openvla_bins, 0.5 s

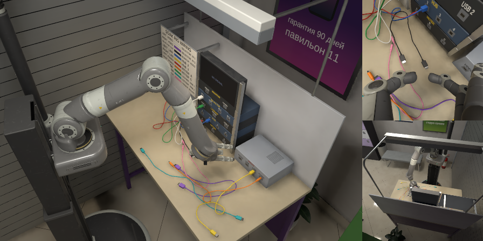R 129 163 1618, 13 18 98, 99 0 -13, 24, tips 0 -25 158, 30 122 159, 0 23 160, -30 122 159. Camera 1338, 0 -73 -69

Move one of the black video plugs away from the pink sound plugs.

95 111 168 93 86 81 41 128 128 128 128 128 128 128 128 128 128 128 128
